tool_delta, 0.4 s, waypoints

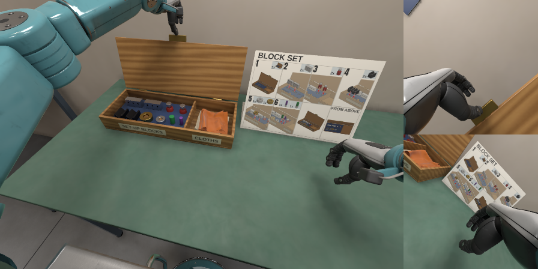R 342 361 201, 0 100 0, 21 0 98, 34, tips 15 22 124, 21 71 125, 4 72 125. L -89 164 691, 11 87 48, -19 50 -85, 36, tips 15 -21 124, 21 -72 125, 4 -72 125. Base. Head 12 48. Camera 490, 0 74 67, 100 0 0

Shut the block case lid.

R500500500500500500501t500500500i500500500m500500501 L500503504t500500500i500500500m500500500 B500500500
